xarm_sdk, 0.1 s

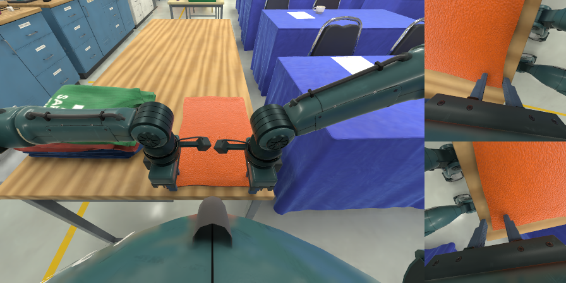R 330 -104 818, 6 -2 -100, 100 1 6, 36. L 336 101 818, 6 1 -100, -100 1 -6, 35. Base. Head 0 48. Camera 108 0 1223, 67 0 -74, 0 -100 0
right.set_servo_cartesian([329.7, -103.7, 817.8, 176.6, 1.2, 90.3])
right.set_gripper_position(281)
left.set_servo_cartesian([335.6, 101.2, 818.3, -176.3, 0.4, -90.4])
left.set_gripper_position(269)
base.move(0.0, 0.0, 0.0)
head.move(0.0, 48.1)

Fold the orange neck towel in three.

right.set_servo_cartesian([329.6, -103.8, 817.9, 176.6, 1.2, 90.3])
left.set_servo_cartesian([335.7, 101.2, 816.5, -176.3, 0.4, -90.4])
base.move(-0.3, -0.1, 0.0)
